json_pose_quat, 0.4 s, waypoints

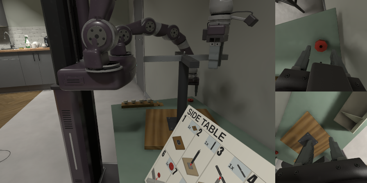R 444 -173 375, -1 0 -100, -50 -87 0, 43. L 508 411 59, 1 0 -100, 99 -16 1, 56. Base. Camera 231 -772 478, -9 94 -32, 100 8 -4
{"right": {"position": [0.444, -0.173, 0.375], "rotation": [0.001, -0.967, 0.256, 0.005], "gripper": 0.043}, "left": {"position": [0.508, 0.411, 0.059], "rotation": [0.000, 0.763, 0.647, 0.004], "gripper": 0.056}, "base": [0.000, 0.000, 0.000]}

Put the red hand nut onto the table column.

{"left": {"position": [0.508, 0.410, 0.014], "rotation": [0.005, 0.761, 0.649, 0.004]}}
